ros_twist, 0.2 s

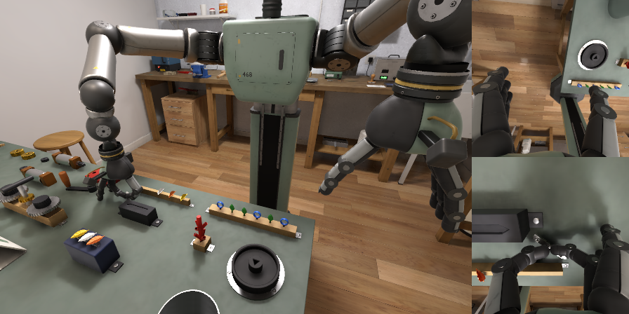R 547 -302 17, 1 1 -100, 7 -100 -1, 0, tips 0 -11 129, 23 84 142, 0 7 131, -23 85 142. L 602 315 243, 0 0 -100, 0 -100 0, 126, tips 0 76 145, 23 -74 147, 0 -74 147, -23 -74 147. Base. Camera 912 215 454, -81 -33 -49, -37 93 -2

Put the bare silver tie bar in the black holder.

right_twist: {linear: {x: 0.000, y: 0.001, z: 0.005}, angular: {x: 0.00, y: 0.00, z: 0.00}}
right_gripper: {position: 0.000}
right_thumb: {thumb_x: 0.000, thumb_y: 0.000, thumb_z: 0.000}
right_index: {index_x: 0.000, index_y: -0.008, index_z: 0.004}
right_middle: {middle_x: 0.000, middle_y: 0.000, middle_z: 0.000}
right_ring: {ring_x: 0.000, ring_y: 0.000, ring_z: 0.000}
left_twist: {linear: {x: 0.000, y: 0.000, z: 0.000}, angular: {x: 0.00, y: 0.00, z: 0.00}}
left_gripper: {position: 0.126}
left_thumb: {thumb_x: 0.000, thumb_y: 0.000, thumb_z: 0.000}
left_index: {index_x: 0.000, index_y: 0.000, index_z: 0.000}
left_middle: {middle_x: 0.000, middle_y: 0.000, middle_z: 0.000}
left_ring: {ring_x: 0.000, ring_y: 0.000, ring_z: 0.000}
cmd_vel: {linear: {x: 0.000, y: 0.000}, angular: {z: 0.00}}
